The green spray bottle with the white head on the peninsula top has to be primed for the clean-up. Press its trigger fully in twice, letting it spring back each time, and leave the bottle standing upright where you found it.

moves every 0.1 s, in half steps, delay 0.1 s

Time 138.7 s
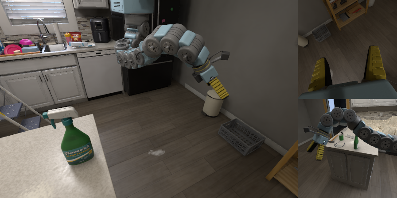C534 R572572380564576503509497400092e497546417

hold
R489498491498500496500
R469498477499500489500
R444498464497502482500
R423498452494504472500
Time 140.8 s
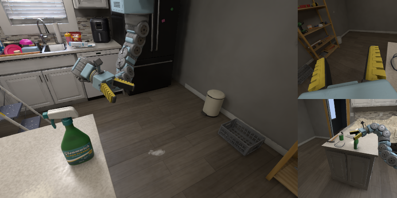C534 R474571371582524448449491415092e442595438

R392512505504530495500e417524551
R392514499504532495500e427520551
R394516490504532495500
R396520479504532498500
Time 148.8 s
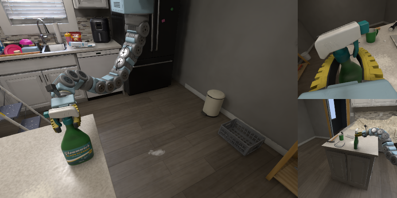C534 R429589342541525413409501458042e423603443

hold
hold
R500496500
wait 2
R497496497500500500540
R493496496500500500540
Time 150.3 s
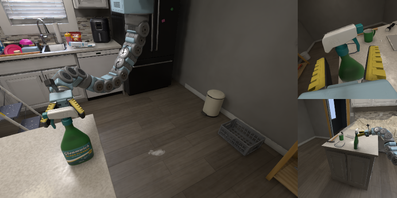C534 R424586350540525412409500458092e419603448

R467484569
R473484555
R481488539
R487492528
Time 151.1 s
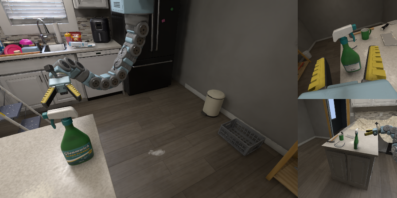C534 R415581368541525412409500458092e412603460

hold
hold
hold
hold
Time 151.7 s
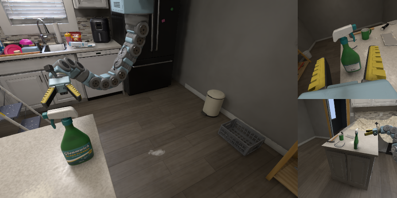C534 R415581368541525412409500458092e412603460

done
